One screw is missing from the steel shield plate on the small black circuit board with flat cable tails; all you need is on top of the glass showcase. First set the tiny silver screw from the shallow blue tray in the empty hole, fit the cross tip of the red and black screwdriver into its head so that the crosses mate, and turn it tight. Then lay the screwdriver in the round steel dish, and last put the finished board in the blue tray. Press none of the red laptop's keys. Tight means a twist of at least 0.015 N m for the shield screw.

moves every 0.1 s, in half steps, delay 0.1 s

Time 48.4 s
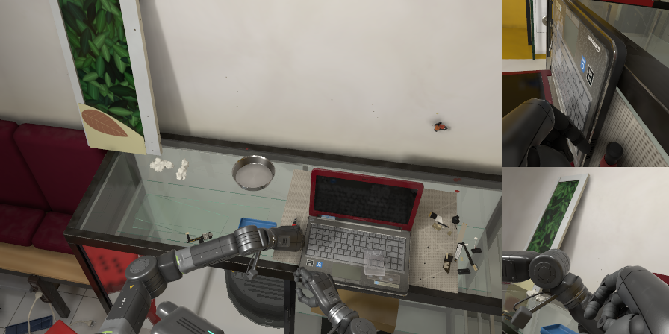C548 R511822432438557554488426566006t517532606i518562607m507544575r490540566l479539560e583811325 L511847485515571569402500522014t515473624i515433625m507456575r490460566l478461560e407824442

L497518497
L497514497
hold
hold
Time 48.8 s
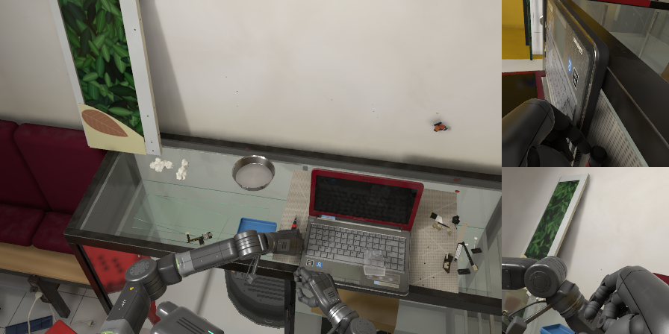C548 R511822432438557554488426566006t517532606i518562607m507544575r490540566l479539560e583811325 L511850485515571569402500522014t515473624i515433625m507456575r490460566l478461560e406827441

L499498499
hold
Li500499501
Lt500495500i500503500
Li500504500
Li501506500
Lt500496500
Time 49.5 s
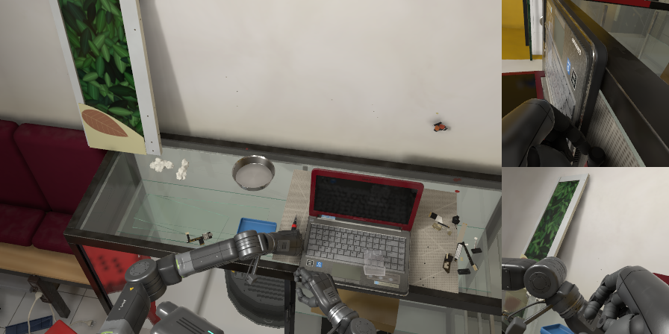C548 R511822432438557554488426566006t517532606i518562607m507544575r490540566l479539560e583811325 L511851485516571569402500522011t515471624i515434625m507456575r490460566l478461560e406827441

Lt500496500i501505500
Lt500496500i500505500
Lt500499499i500502499
Lt500498499i500503499m500500498r500500499l501500499
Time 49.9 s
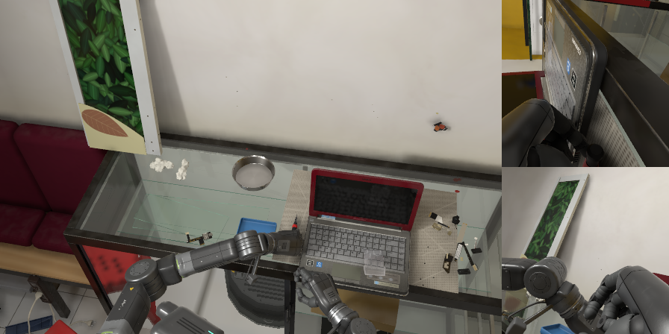C548 R511822432438557554488426566006t517532606i518562607m507544575r490540566l479539560e583811325 L511851485515571569402500522005t515468625i516439626m507456575r490460566l478461560e406827441

Li500502499r500499498l501500498
Lm500500497
Lr500500498
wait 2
L497484500
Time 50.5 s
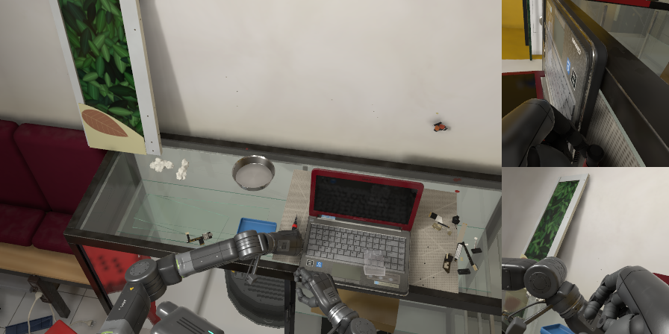C548 R511822432438557554488426566006t517532606i518562607m507544575r490540566l479539560e583811325 L511851485515571569402500522005t515468624i515440626m507456572r490460564l479461558e406827441

L499468501
L500452506
L502444510
L502436518
